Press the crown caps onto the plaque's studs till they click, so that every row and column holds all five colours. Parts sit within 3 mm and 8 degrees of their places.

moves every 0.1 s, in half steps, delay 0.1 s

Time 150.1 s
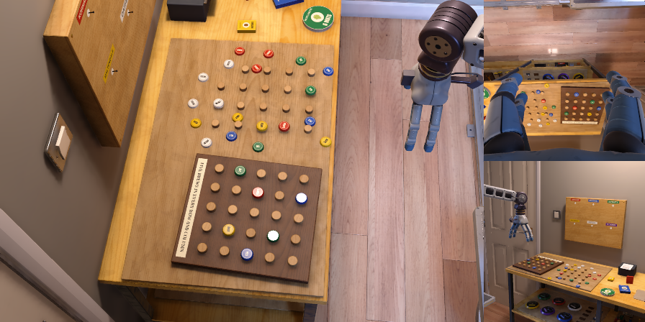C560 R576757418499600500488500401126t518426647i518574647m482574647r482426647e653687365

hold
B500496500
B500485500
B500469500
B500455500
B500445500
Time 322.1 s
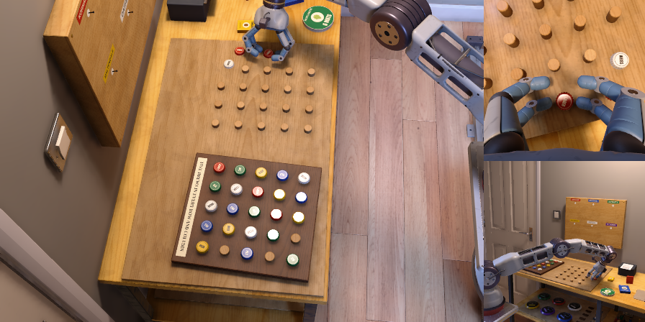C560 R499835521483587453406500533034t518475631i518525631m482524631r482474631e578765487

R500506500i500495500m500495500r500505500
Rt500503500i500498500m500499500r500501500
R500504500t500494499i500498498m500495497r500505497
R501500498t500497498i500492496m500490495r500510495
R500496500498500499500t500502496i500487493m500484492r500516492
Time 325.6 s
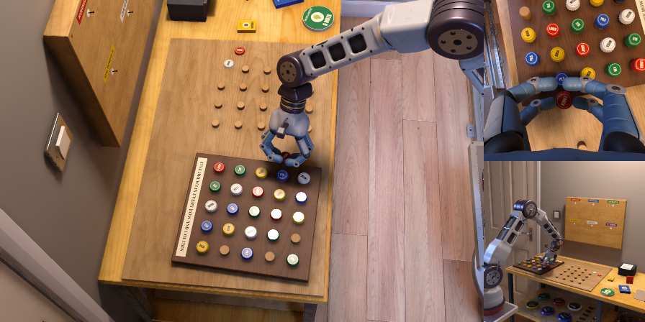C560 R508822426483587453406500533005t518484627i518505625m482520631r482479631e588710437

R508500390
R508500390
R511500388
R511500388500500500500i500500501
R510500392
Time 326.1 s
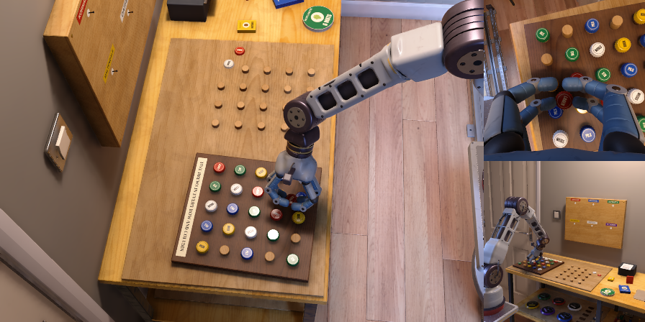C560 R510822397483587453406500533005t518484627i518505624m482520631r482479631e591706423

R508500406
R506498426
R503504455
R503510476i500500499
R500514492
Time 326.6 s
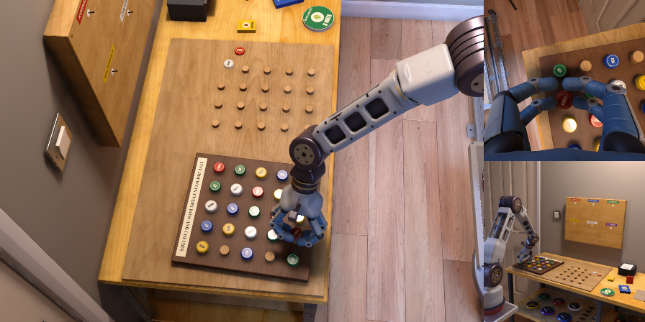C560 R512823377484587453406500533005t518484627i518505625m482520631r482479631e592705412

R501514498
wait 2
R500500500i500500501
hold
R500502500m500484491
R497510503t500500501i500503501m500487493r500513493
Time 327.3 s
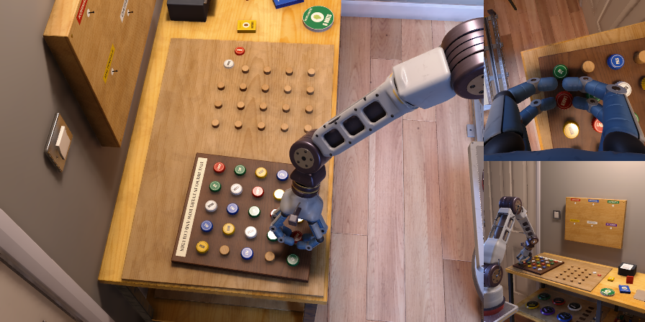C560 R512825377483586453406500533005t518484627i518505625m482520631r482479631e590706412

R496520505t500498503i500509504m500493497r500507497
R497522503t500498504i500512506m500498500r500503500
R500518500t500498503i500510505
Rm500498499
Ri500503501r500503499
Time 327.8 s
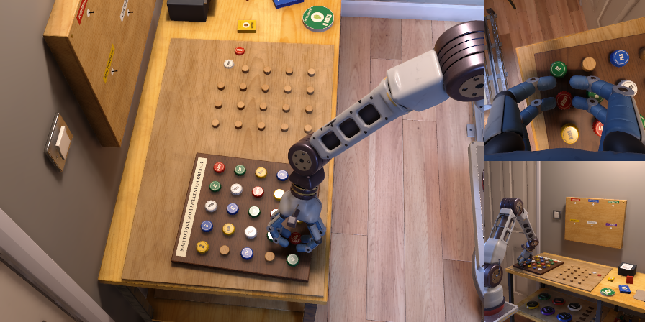C560 R512829377483586453406500533019t518482630i518516630m482520631r482480631e588708412

hold
hold
R501492498t500498500i500502500m500499499r500502499
R499484498t500495500i500505500m500503499r500498499
R499484498
Rt500497500r500497500
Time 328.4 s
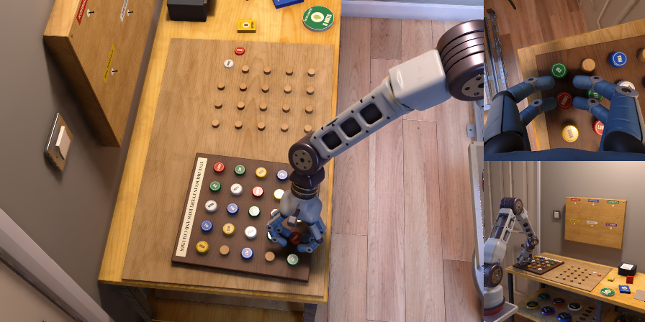C560 R511827377483586453406500533026t518478631i518521631m482521630r482480630e589707412

Rm500502500
hold
Rt500504500i500498500m500499500r500502500
Rt500506500i500495500m500496500r500505500
R502498499i500495500
Rt500504500i500495500m500496500r500505500
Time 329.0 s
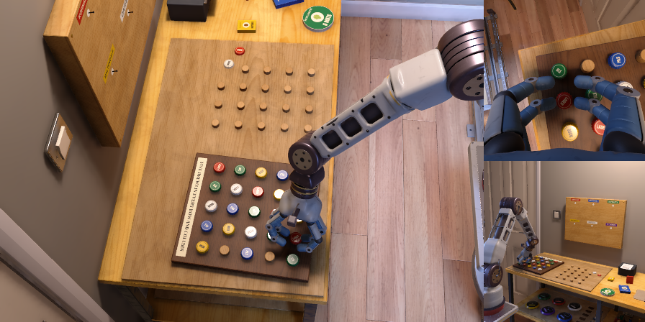C560 R511827377483586453406500533023t518481631i518520631m482521630r482480630e589707412

R500498500i500495500m500496500r500505500
Rt500502500i500495500m500496500r500505500
R500502500t500502500i500495500m500496500r500505500
R500510500t500503500i500495500m500496501r500505500
R500518500t500504500i500495500m500496501r500505500
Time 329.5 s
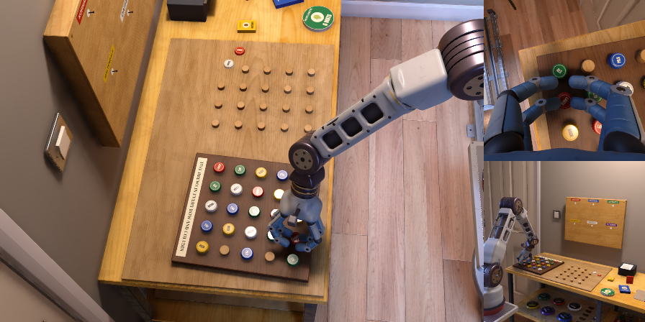C560 R512827377483586453406500533013t518485631i518513631m482516630r482487630e589707412

R500530500t500504500i500495500m500495500r500505500
R502544501t500504500i500495500
R502544501t500504500i500495500m500497502r500503502
Rt500504500i500496500r500502503
Rt500504500m500498504r500501504
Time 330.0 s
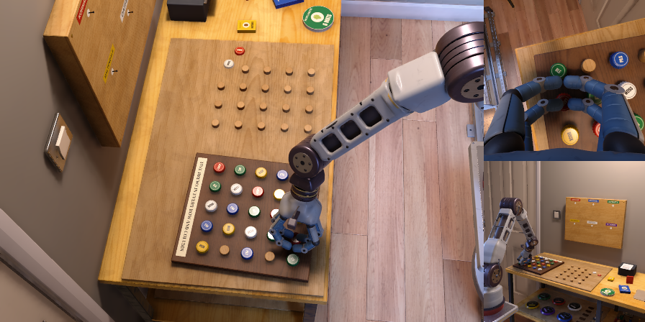C560 R511829377483587454406499533000t518491631i518506631m482512627r482490627e588708411

Rt500505499m500498503
R504534499t500496499i500506499m500500503r500498504
R504512501t500492500i500509499m500504504r500494505
R503488505494500498500t500489500i500512499m500509505r500489505
R498478520494504500500t500489500i500512500m500514505r500483505
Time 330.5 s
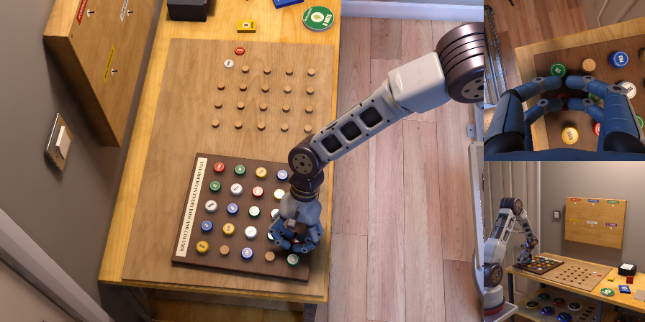C560 R511828377484588454406500533008t518487631i518512631m482512628r482489628e588707411

R488474538496508501500t500489500i500512500m500515502r500483502
R479480563498512501500t500488499i500512500m500511499r500489499
R472484584500516500500t500490501i500511500m500508499r500493499
R468488599500516500500i500507500m500504499r500497499
R465492607500516500500
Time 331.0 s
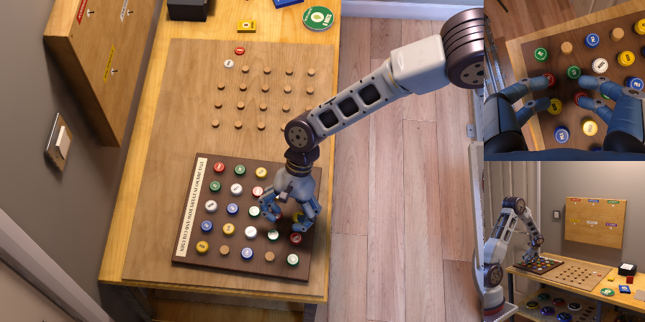C560 R507823392479587455409500542042t518470631i518529631m482530631r482470631e590706417

R464498610500516500500t500499499
R465500608500518500500t500500499
R465500608500518500500
R465500608502516501500
R465502608502516501500
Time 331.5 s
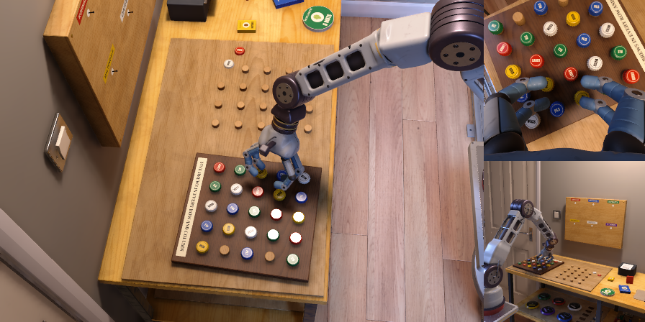C560 R497822421473586458417501555046t518469631i518531631m482531631r482469631e587709430

R465502608502516501500
R466500611500516500500
R467500609500518500500
R465502608500518500500
R465500608502516501500
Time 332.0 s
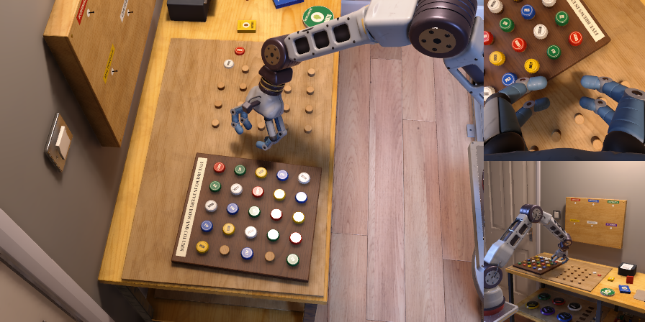C560 R488822450467587462426501567046t518469631i518531631m482531631r482469631e583716443

R464502610502516501500
R466500611502516501500
R467502609500518500500
R467500609499518502500
R465502608499516502500
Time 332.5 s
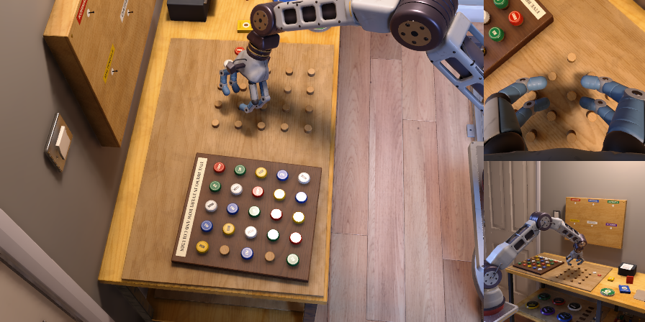C560 R479822479462587468436501577046t518469631i518531631m482531631r482469631e578727456

R464502610502516501500
R464508610502516501500
R467512607502516501500
R472520592500516500500
R477522570499514502500
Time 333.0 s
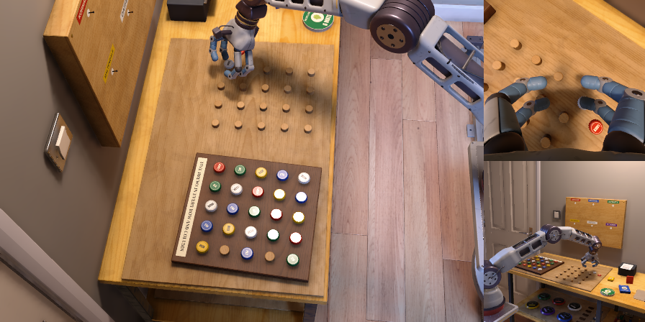C560 R470824507458587474448500585046t518469631i518531631m482531631r482469631e573746470

R484526545
R491524524502504501500
R495520509
R499516502
R500508500
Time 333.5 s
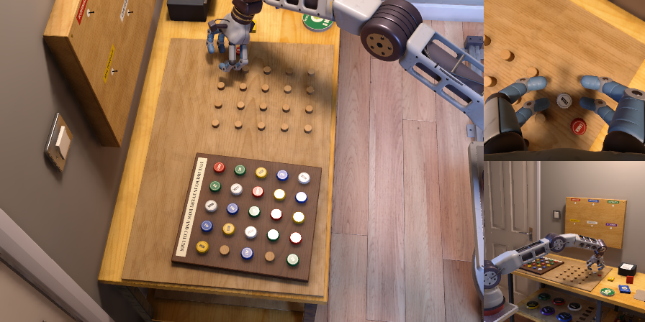C560 R467830516456587476453500588046t518469631i518531631m482531631r482469631e570760476

hold
hold
R502516501i500498500m500498500r500502500
R504528499t500504500i500495500m500494500r500506500
R504530499t500507500i500491500m500491500r500509500
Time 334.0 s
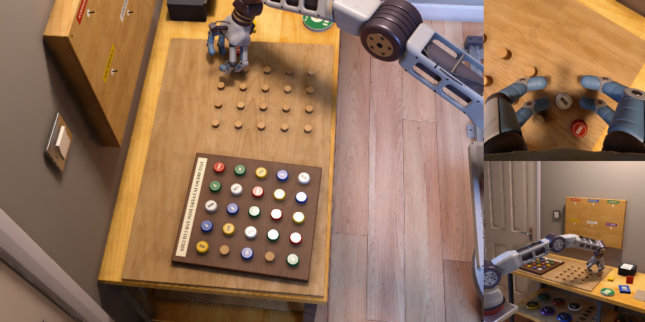C560 R468833516456587476453500588045t518469631i518530631m482530631r482470631e570760476

R502516501t500510500i500489500m500489500r500511500
R500510500t500511500i500489500m500489500r500511500
Rt500509500i500495500m500495500r500505500
Rt500504500i500498500m500499500r500501500
Rt500494499i500498498m500495498r500505498
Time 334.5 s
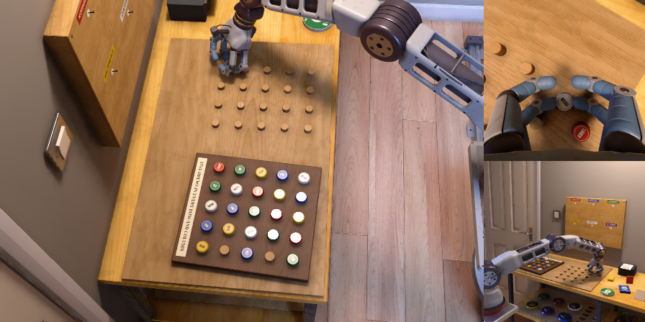C560 R468835516456587477453500588019t518483631i518518631m482520631r482480631e570761476

R500502500t500497497i500492495m500490495r500510495
R500496500t500502496i500487493m500484492r500515492
R500484500i500488494r500516491
R501470498t500504498i500493497m500484491
R502462488i500498499
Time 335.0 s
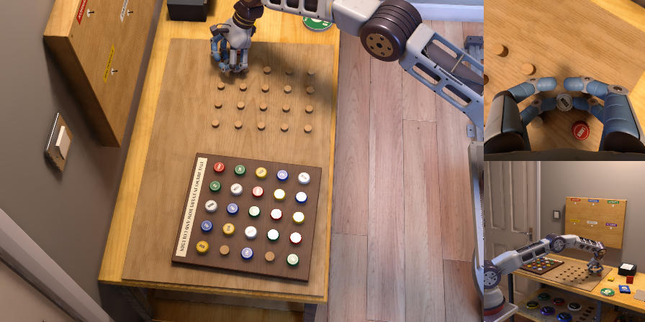C560 R468833516456587476453500588006t518483627i518506624m482520631r482480631e570760476

R503460478i500500501
R504474480
R502490492
Rt500499500
hold
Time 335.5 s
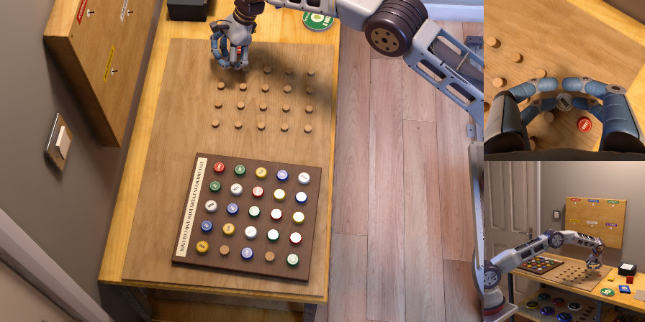C560 R469827513456587476453500588005t518484626i518505625m482520631r482480631e571753474

hold
R504490480500498500500
R507482456500496500500
R511478430499494502500
R514486412500494500500
R519486397500494500500
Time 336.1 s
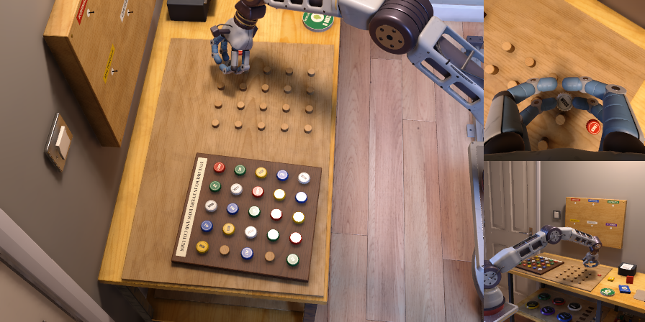C560 R470824504456586475451500587006t518484626i518505625m482520631r482480631e573745470

R519492389500494500500
R522496386
R521498383501494498500
R520498385501494498500
R520500385498494499500
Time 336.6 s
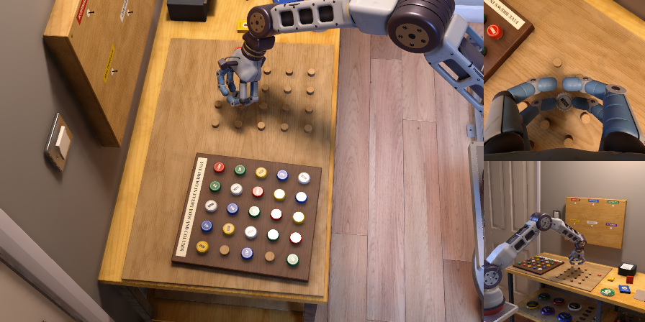C560 R476822473458587474446499584006t518484626i518505625m482520631r482480631e578724451

R520498385498494499500
R520500387500494500500
R520500387500494500500
R520500385500494500500
R518498384500494500500
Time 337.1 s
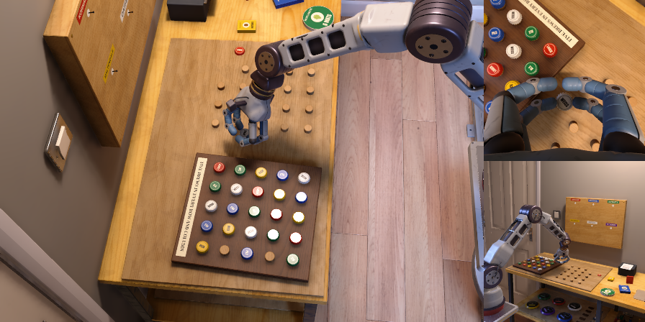C560 R481822443459586471442500581006t518484626i518505625m482520631r482480631e582715436

R520498385498494499500
R520500385498494499500
R520500385500494500500
R520500385500494500500
R520498387500494500500
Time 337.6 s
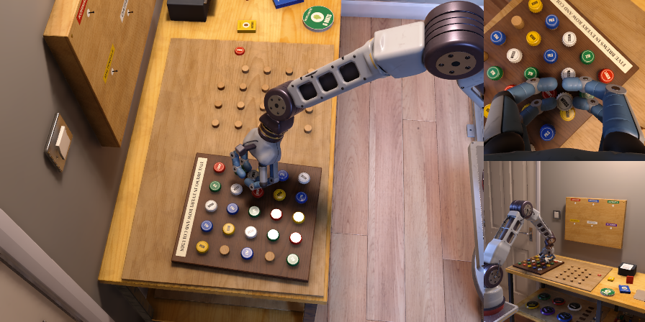C560 R486822415460586469438500579006t518484626i518505625m482520631r482480631e585711425

R520500387500494500500
R518500384498494499500
R520500385498494499500
R519498389500494500500
R516498405500494500500
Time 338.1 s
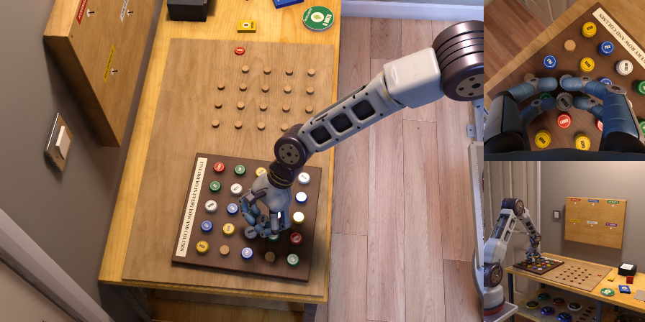C560 R491822385462586467434500575006t518484626i518505625m482520631r482480631e587708411

R512500426
R508506454500496500500
R504510474
R501514490
R501512496
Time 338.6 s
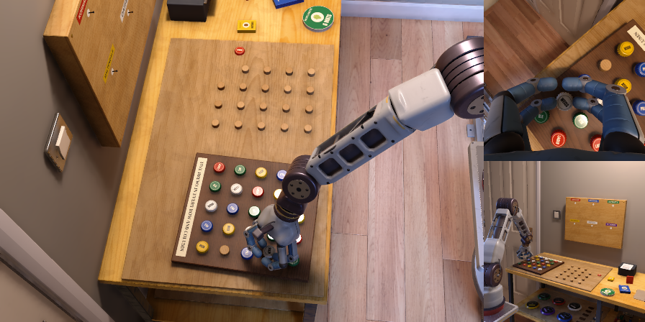C560 R494823368463587466432500573006t518484626i518505625m482520631r482480631e588708403

R500510500
hold
hold
hold
R499510502t500500501i500501500m500485492r500515492
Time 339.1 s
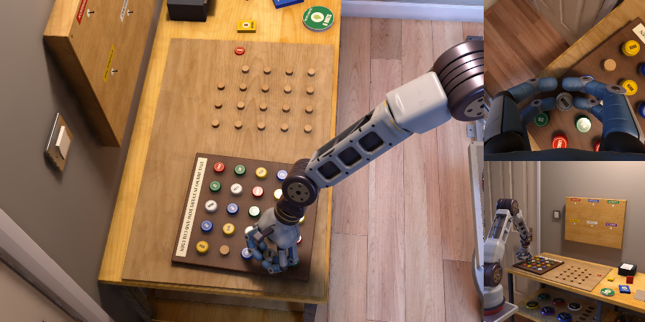C560 R494825367463587466431500573006t518484626i518505625m482520631r482480631e587709403

R499518502t500499502i500506503m500490496r500510496
R500522500t500499503i500511505m500496499r500504499
R502516501t500499503i500512505m500498500r500502500
R500510500
R500504500
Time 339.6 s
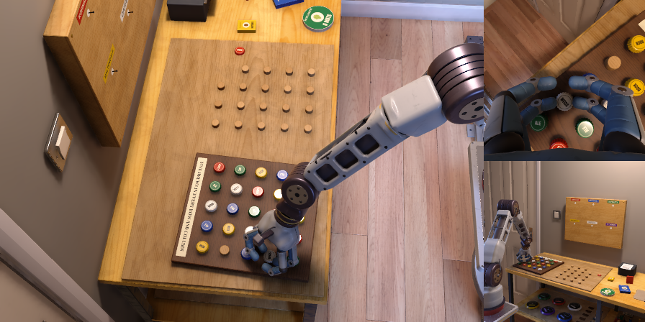C560 R494829367463587466431500573017t518482630i518515629m482520631r482480631e585711403

Ri500502501m500497499r500503499
hold
Rt500498500i500502500m500498499r500502499
Rt500495500i500505500m500502499r500498499
R500498500m500503499
R500490500m500503499r500497499
R502482501m500502500
R502486501r500499500
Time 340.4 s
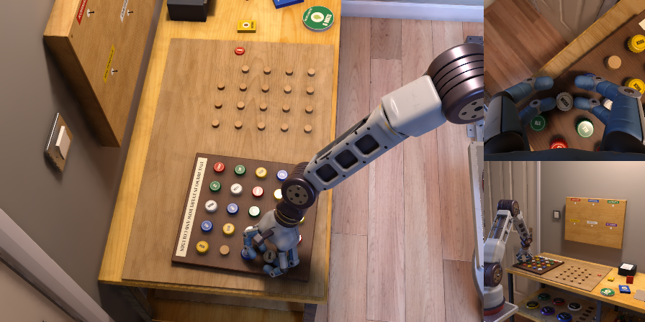C560 R494828367464587466431500573029t518478630i518523630m482522630r482478630e585711403

R500494500
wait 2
Rt500502500i500498500m500499500r500501500
R500498500t500505500i500495500m500496500r500504500
hold
Rt500504500i500495500m500496500r500504500
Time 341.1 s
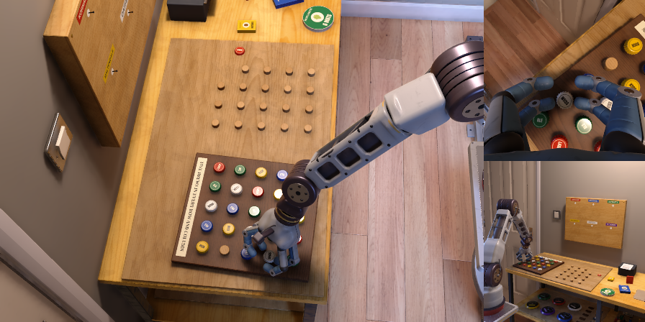C560 R494827367463587466431500573026t518479630i518522630m482522630r482478630e586710403

Ri500495500m500496500r500504500
R500504500t500502500i500495500m500496500r500504500
R500510500t500502500i500495500m500496500r500504500
R500518500t500503500i500495500m500496500r500504500
R500532500t500503500i500495500m500496500r500504500
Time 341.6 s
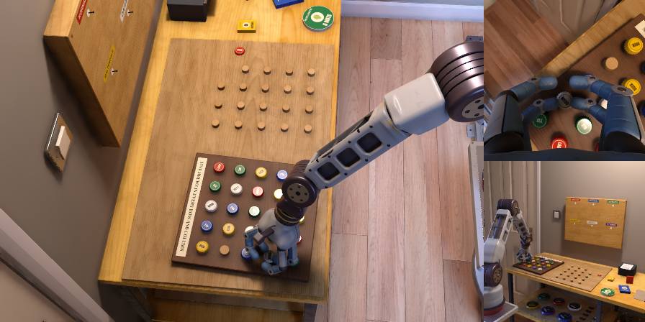C560 R494828367463587466431500573013t518484630i518513631m482515630r482484630e585710403

R501546498t500504500i500495500m500496501r500504501
R502546499t500504500i500495500
R502544499499500498500t500504500i500495500m500498504r500501504
Rt500504500i500495500m500499504
Rt500504500i500497500
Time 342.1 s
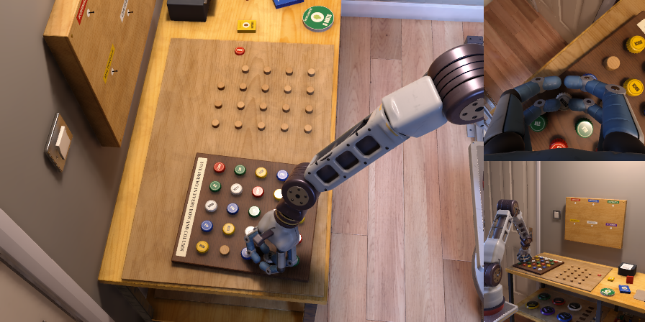C560 R494829367463587467432499573002t518489631i518507631m482513627r482486626e585711402

Rt500504500m500499504r500501504
R505528497t500494500i500510500m500503505r500499505
R505502497t500489501i500514499m500508506r500495506
R502482507t500486501i500516500m500513507r500490507
R497474524t500487501i500514500m500519505r500484506
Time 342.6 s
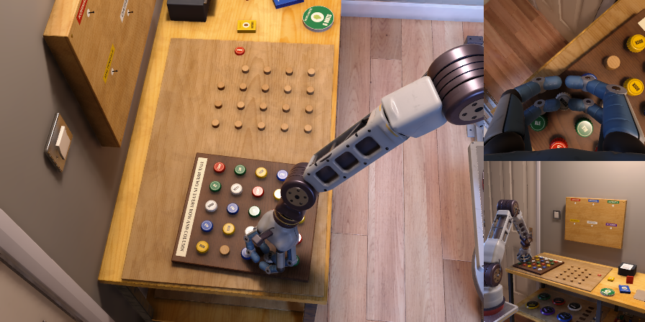C560 R494829368465588467432500573009t518487631i518512631m482513628r482486628e585711403

R492472548497502503500t500489500i500513500m500517501r500485501
R491480570498504501500t500491499i500510500m500509499
R490486589499506502500m500502498r500496498
R488490601
R488494607500504500500r500501499
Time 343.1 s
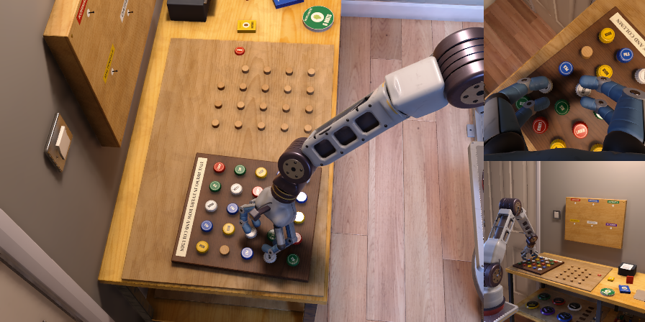C560 R492823382463586466434500575043t518470631i518530631m482532632r482468632e587708410

R488498609500504500500
R488500607500504500500
R488500609500504500500
R488502609500504500500
R488502607501504498500
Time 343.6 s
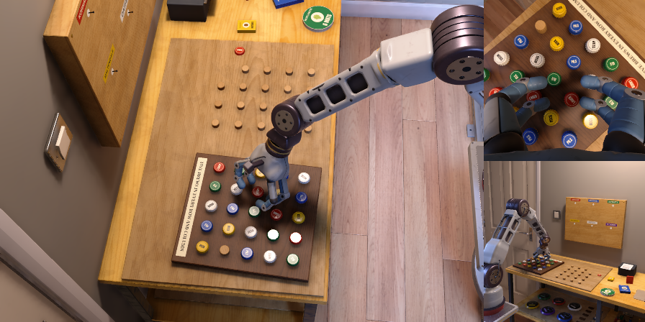C560 R489822410461586467436500577045t518469631i518531631m482531631r482469631e586709423

R486502609501506498500
R488500609
R488500609502504501500
R488502607502504501500
R488502607500506500500
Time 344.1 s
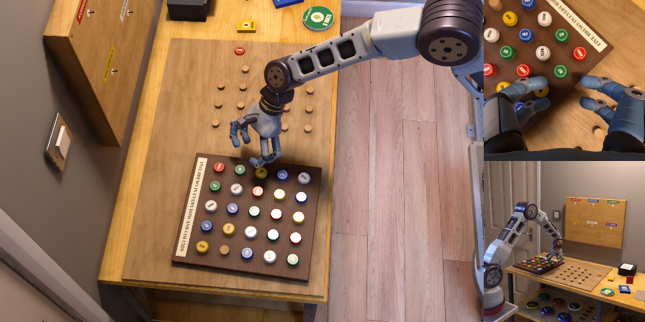C560 R486822439461587469439501579045t518469631i518531631m482531631r482469631e584713437

R488502609
R486500609500504500500
R486500609500504500500
R488500607502506501500
R488502609
